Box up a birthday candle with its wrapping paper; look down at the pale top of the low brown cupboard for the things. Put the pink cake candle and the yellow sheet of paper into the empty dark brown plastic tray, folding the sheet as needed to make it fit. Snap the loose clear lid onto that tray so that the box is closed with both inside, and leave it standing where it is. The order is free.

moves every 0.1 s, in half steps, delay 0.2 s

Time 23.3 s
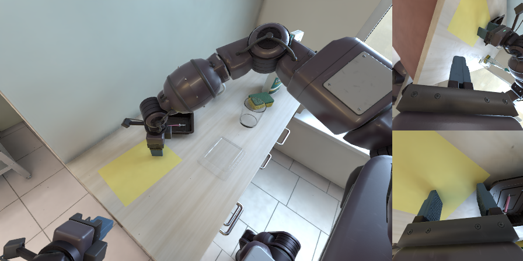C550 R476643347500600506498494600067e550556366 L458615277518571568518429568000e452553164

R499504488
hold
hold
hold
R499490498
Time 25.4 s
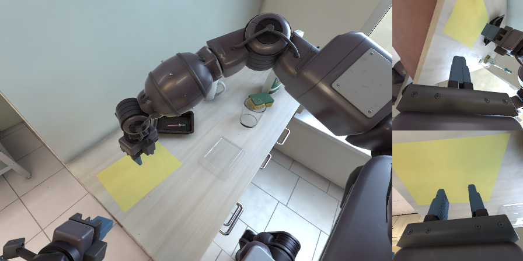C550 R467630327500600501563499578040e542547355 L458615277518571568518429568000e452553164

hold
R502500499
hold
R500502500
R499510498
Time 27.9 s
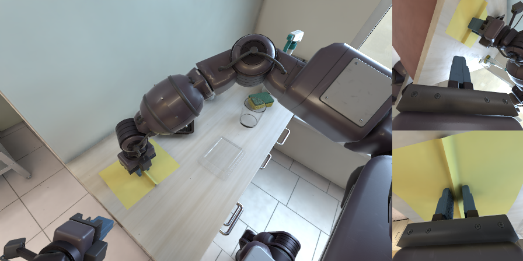C550 R465644323500600500569500572020e537557351 L458615277518571568518429568000e452553164

R502510499501500502490
R502510499500500500495
R503512501500500500495
hold
R501510502
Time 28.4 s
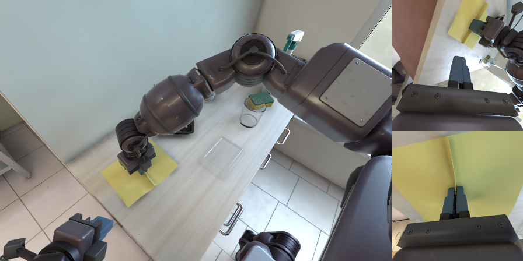C550 R465644323500600500569500572002e537556351 L458615277518571568518429568000e452553164

hold
hold
R501512502
hold
hold
hold
hold
hold
hold
R501510502
hold
R501512502
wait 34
R501500502
R500484500
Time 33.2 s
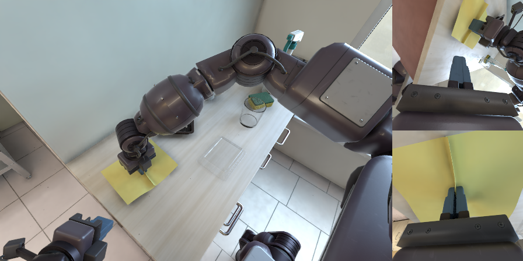C550 R465644323499600500569500572002e537556351 L458615277518571568519429568000e452553164

R499458498498498501500
R501438494495496503500
R502442489487494509500
R499460484479490512500
R498476479473486513500
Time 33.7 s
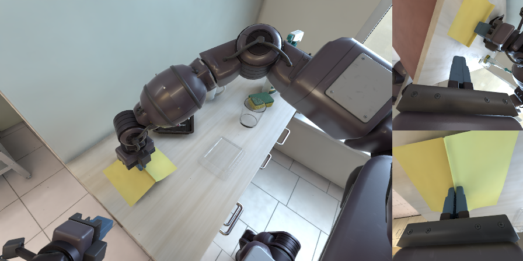C550 R465635322498600498568503573002e539552352 L458615277518571568519429568000e452552164

R498480475470484516500
R501480473466484518500
R499480474466484518500
R500482476466484518500
R499482474468484517500
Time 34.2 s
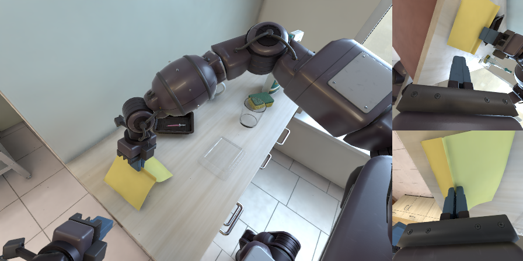C550 R465628316486595472556531577002e546553362 L458615277518571568519429568000e452552164

R500482476468484517500
R500480476469484518500
R500482476467484520500
R500480476466484518500
R502480474468484517500
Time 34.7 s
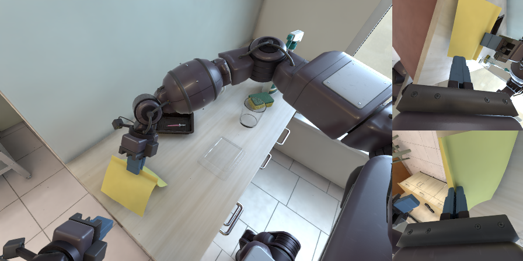C550 R465623310478580445538559571002e553565370 L458615277518571568519429568000e452553164

R502480474468486517500
R503484479470486516500
R504492488471486515500
R506510506479490512500
R511530524487494506500
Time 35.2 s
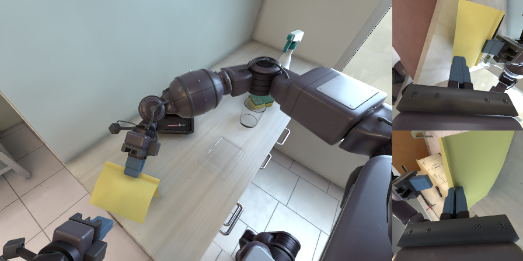C550 R465617305477558422519581555002e557580373 L458615277518571568519429568000e452553164

R514546542
R515558550 L501502502
R515562550502500499500 L502506511
R514558546506500498500 L506514523
R510550539517500496500 L511524541
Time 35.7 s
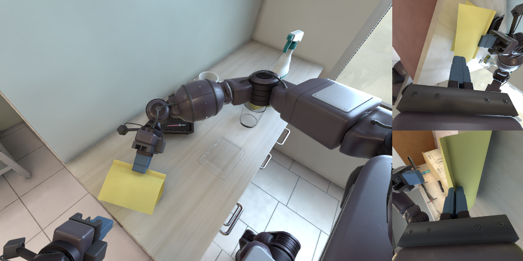C550 R468627313478551417513586549002e562592374 L458615277518571568519429568000e452553164

R510546532526500492500 L516534556
R507538524532498490500 L518540570
R505534518532500490500 L522542575
R502522513527500494500 L520540573
R502514511519500497500 L519538567
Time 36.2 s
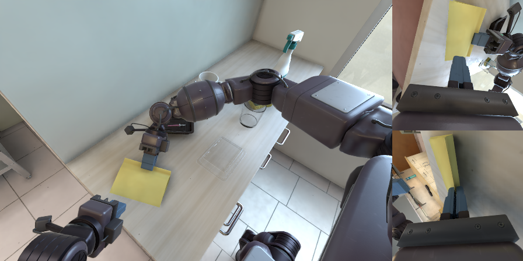C550 R471639322481568430518573566002e563589375 L462624292518571568518429568000e443569178

R502508506 L512528550
L510518532
L505510514
hold
hold
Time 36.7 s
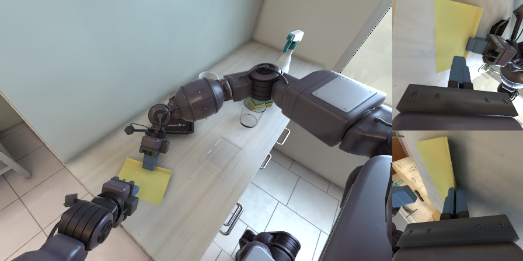C550 R471642323482575436519567572002e562586375 L465630303518571568518429568000e439579188

L500500500
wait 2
L502508506
L503520512
L505534518
L506542523e496530527
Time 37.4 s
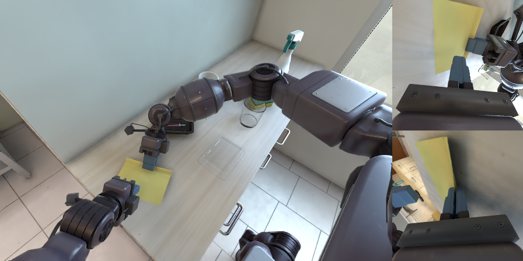C550 R471641323482574436519567572002e562586375 L466630304518571568519429568000e439581189

L505542518
L503536512
L502526503
L500518500
L499510498
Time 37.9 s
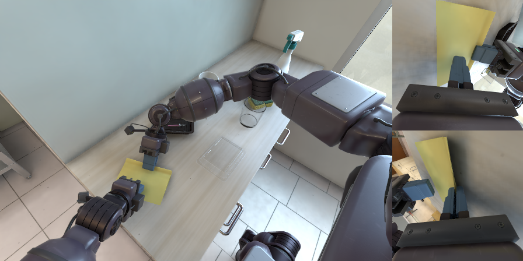C550 R471642323482574436519567572002e561586375 L467640308518571568518429568000e439588195

hold
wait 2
R500500500 L500502500
L500504500
L500506500
L500506500
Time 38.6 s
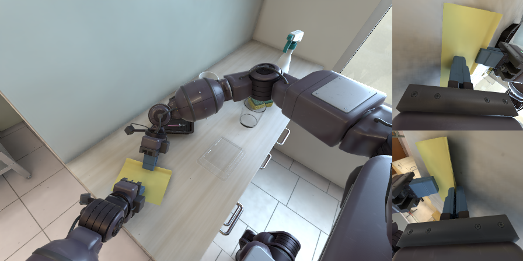C550 R471642323482574436519567572002e562586375 L467642308518571568518429568000e439589195

L500508500
hold
hold
R498498497500500500520
R498494494
R498494494 L500506500
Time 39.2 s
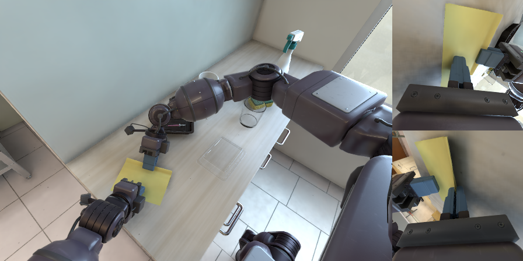C550 R471642323482574436519567572002e562586375 L467643308518570569518429568000e439590195

hold
L500504500
R501502504
R501496509
R502490513502500499500
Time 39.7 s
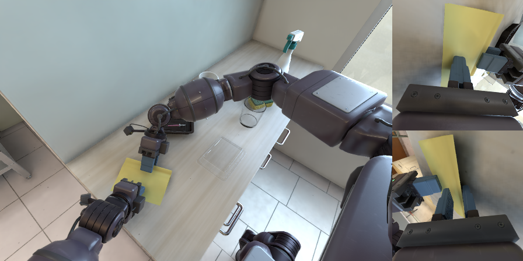C550 R471640322482574435519567572021e561586375 L467643308518570569518429568000e439590195

R505476521
R506468523504500499500
R506468523511500498500e502458506
R503478515518500495478
R499488503526500492500
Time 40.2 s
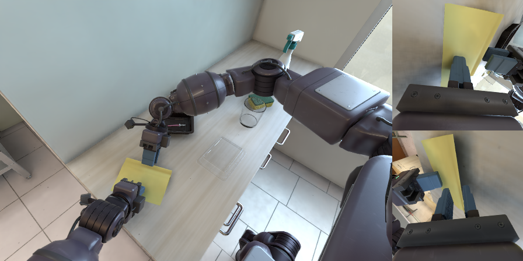C550 R472636326483576437520565573022e563583377 L467643308518570569518429568000e439590195

R498496497532500490500
R497498495537500490500 L500506500
R497498495537500490500
R498498494537500490500
R498498494537498490500
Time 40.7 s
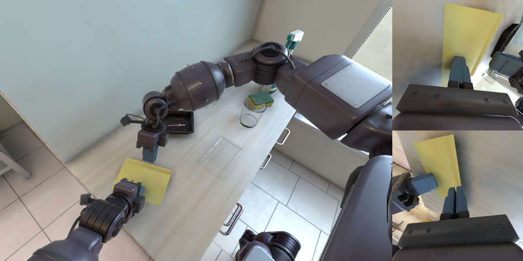C550 R472633326489591459524543587000e558570374 L467643308518570569518429568000e439590195

R497496495538498489500
R497498495537500490500
R498504497532500493500
R499516498525500495500
R499530498517500496500
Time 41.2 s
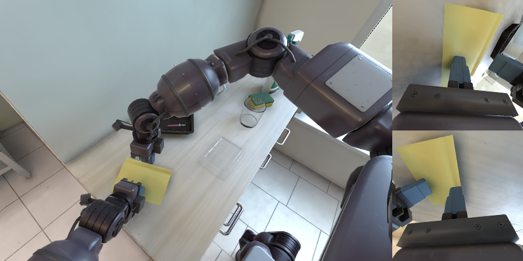C550 R472633325497599490526510596000e548558365 L467643308518570569518429568000e439590195

R500542500509500496500
R501546504
R501542504
R501528504
R499516503
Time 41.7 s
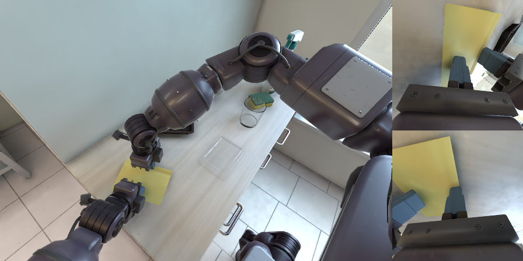C550 R472642325500600501526499597000e543559360 L467643308518570569518429568000e439590195

hold
R501506502 L500504500
R501492502e500488500 L500506500
R498480504e502480499
R475478510
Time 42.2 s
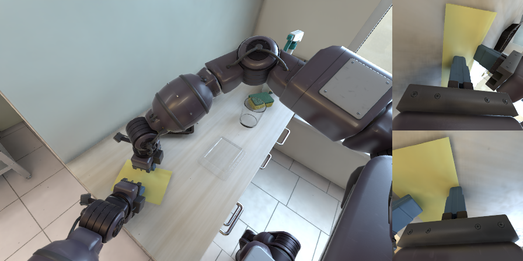C550 R472644325500600500526500597000e543561360 L467643308518570569518429568000e439590195

R452488515
R438500515 L500504500
R441504516 L500506500
R463512510
R486522505
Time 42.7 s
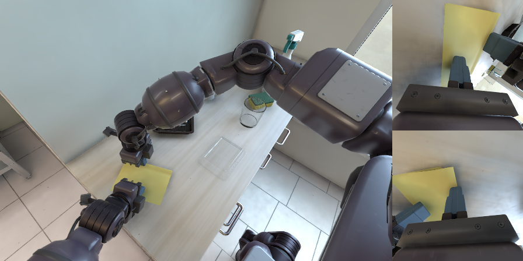C550 R462641328500600500526500597000e540562356 L467643308518570569518429568000e439590195

R498522501
R500514500 L500504500
R500508500
R500506500 L500506500
R500492500
R504480499
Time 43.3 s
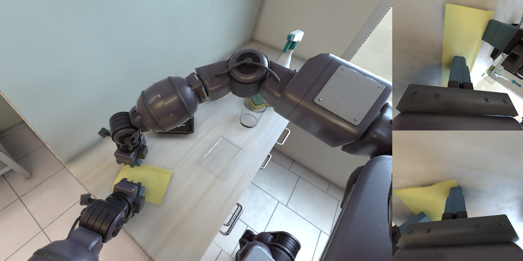C550 R459644329500600500526500597000e537566353 L467643308518570569518429568000e439590195

R530478491
R563490482
R582498478
R582500478
R581500477
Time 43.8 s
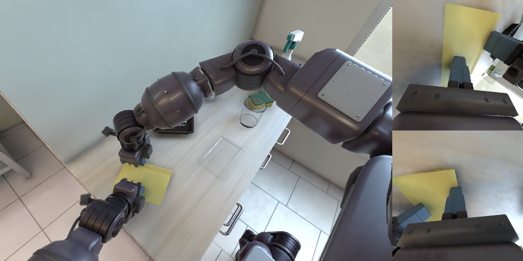C550 R465641327500600501526499597000e540561357 L467643308518570569518429568000e439590195

R576502477
R550512485e517486515
R520522494e502500503
R500524500 L500506500
R498516501
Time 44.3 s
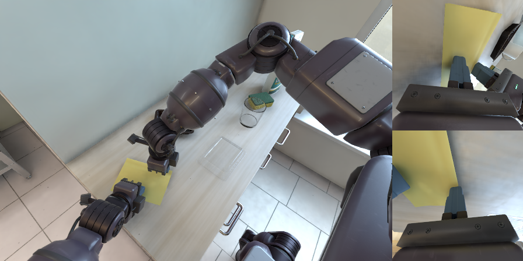C550 R484642322500600501526499597000e549554364 L467643308518570569518429568000e439590195

hold
hold
hold
R499496503 L498496494
R499482503500500500510 L497486488
R498462501500498500507 L492464474
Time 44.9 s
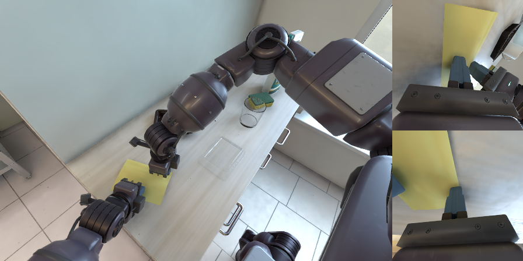C550 R484644322500600501526499597000e548555364 L467643308518570569518429568000e439590195

R499446498500494500509 L488446457
R495452496500486500500 L486438440
R491468497500476500507 L482440430
R489486498500468500500 L480442424
R488492496500462500505 L479440422
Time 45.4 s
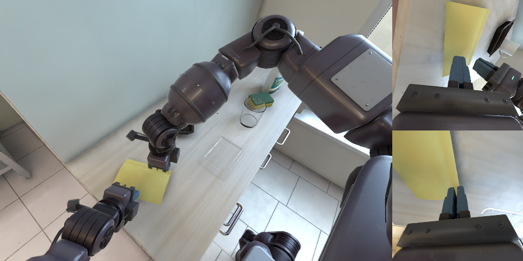C550 R484635322500600501521499598004e550550365 L465633300518571569519429568000e440580186

R488496496500460500500 L482442423
R488498496499460498506 L483448432
R486498497499460498500 L486464451
R486496497500460500505 L491476470
R486496497500460500500 L494490485
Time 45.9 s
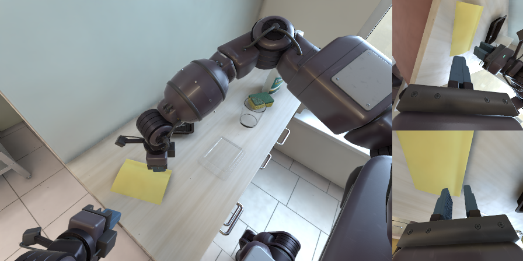C550 R481632321500600500486500599025e549552364 L459617279518571568519429568000e451555165

R488496496500462500506
R488496496500462500500e492502491
R486496497500460500505
R486496497500460500500
R488498496500460500505
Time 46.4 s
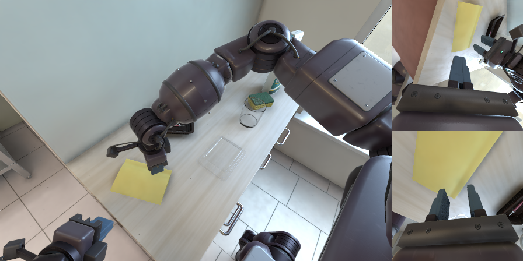C550 R477631320500600500452500588041e547553362 L458615277518571568518429568000e453553164

R487498499500460500500 L500502500
R488496496500460500506
R487494495500462500500
R487496495500462500505
R486496497500460500500
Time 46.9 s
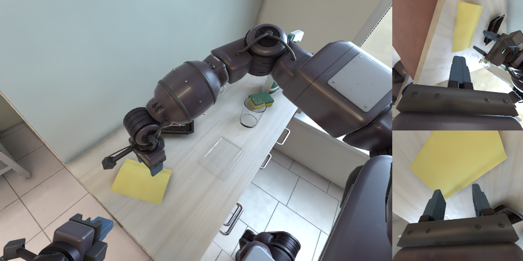C550 R474630320500600500427500568052e546555362 L459615276518571568518429568000e452553164

R487496499500460500503
R487494499500462500500
R489496498500466500500
R492498496500474500500 L500500500
R493500497500482500500
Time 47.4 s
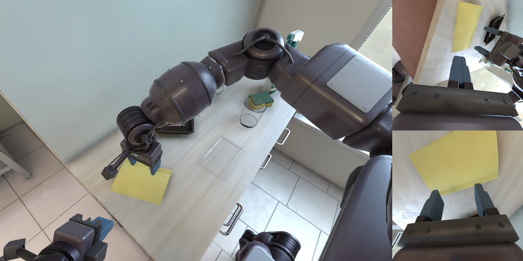C550 R471629319500600500408500539060e544556360 L459615276518571568518429568000e453553164

R497500499
hold
hold
R501512502500498500500
R502526506
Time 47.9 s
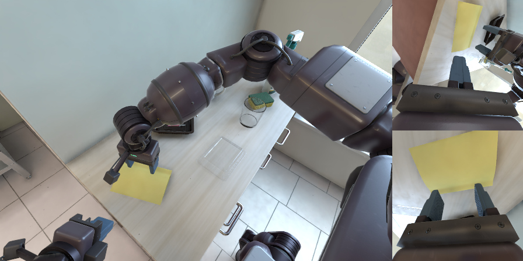C550 R470628318500600500403500526060e543557359 L459615276518571568518429568000e453553164

R503548512500498500500
R502560518500498500500e497528502
R503564515
R501554509501498502500
R502538503
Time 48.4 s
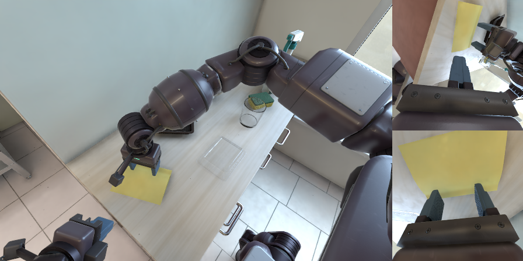C550 R470637320500600500403500525060e543562360 L459615276518571568518429568000e452553164

R501524502
hold
R500512500500500500497
R500512500500500500490
R500512500500500500497
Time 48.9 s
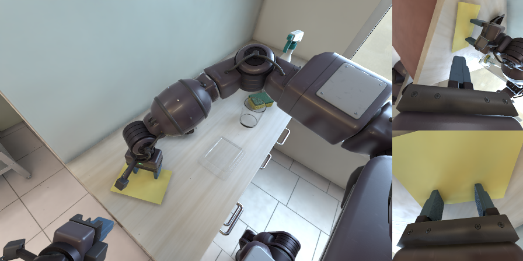C550 R470644322500600500403500524060e543566360 L459615276518571568519429568000e453553164

R500512500503500501490
hold
R501512502501500502509
hold
R501512502
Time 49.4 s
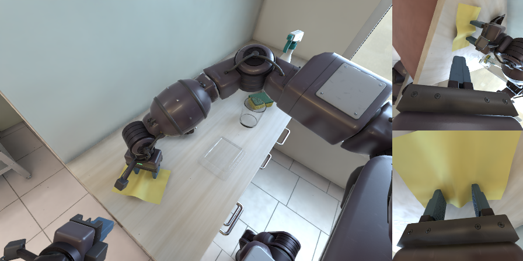C550 R470644322500600500403500524056e542566360 L459615276518571568518429568000e452553164

hold
hold
hold
hold
R503514501502500499500
R503516501
